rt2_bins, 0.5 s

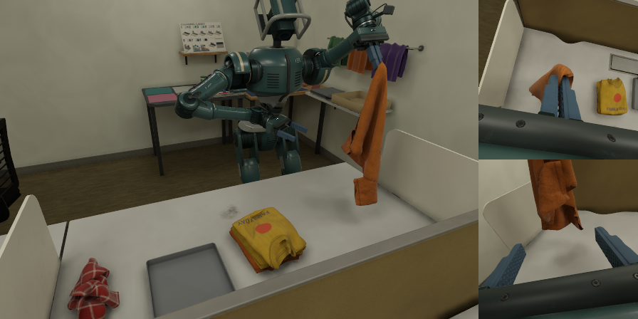R 399 -78 267, 83 53 -18, 54 -84 0, 100. L 595 62 553, 62 2 -79, 1 -100 -2, 4. Base. Camera 1319 -682 706, -83 32 -46, 36 93 0

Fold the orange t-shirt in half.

0 128 128 128 128 128 128 22 129 128 128 129 136 90 255 128 128 128
